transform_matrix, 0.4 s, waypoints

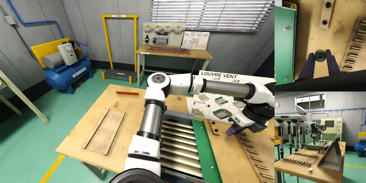R 486 -435 126, 1 -1 -100, 16 -99 1, 26. Base. Head 0 39. Camera 256 0 549, 78 0 -63, 0 -100 0
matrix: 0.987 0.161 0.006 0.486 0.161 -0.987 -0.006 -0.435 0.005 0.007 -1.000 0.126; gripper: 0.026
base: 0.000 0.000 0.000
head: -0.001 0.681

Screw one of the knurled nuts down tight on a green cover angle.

matrix: 0.754 0.657 0.001 0.521 0.657 -0.754 0.000 -0.381 0.001 0.001 -1.000 0.126; gripper: 0.000
base: 0.000 0.000 -0.001
head: -0.008 0.681
